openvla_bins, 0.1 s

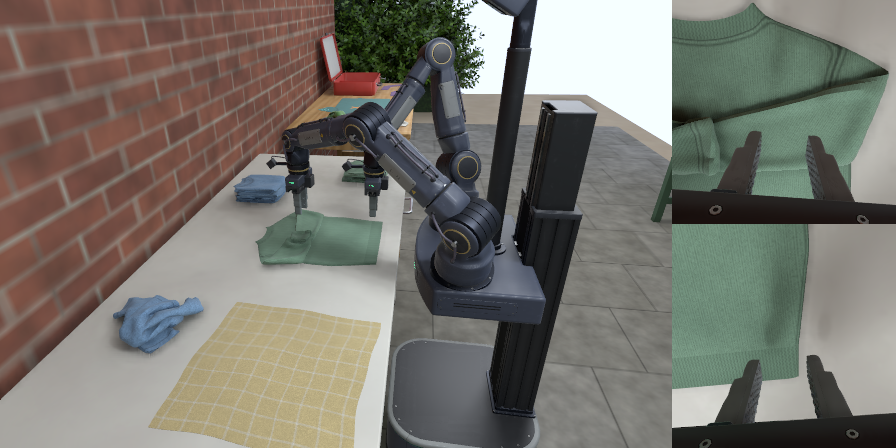R 121 -45 1410, 3 89 45, 18 -45 87, 38. L -111 -53 1393, 3 89 46, 31 -45 84, 38. Base. Camera 1457, -3 -89 -46

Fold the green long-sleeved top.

128 128 128 128 128 128 87 128 124 140 128 128 128 87 128 128 128
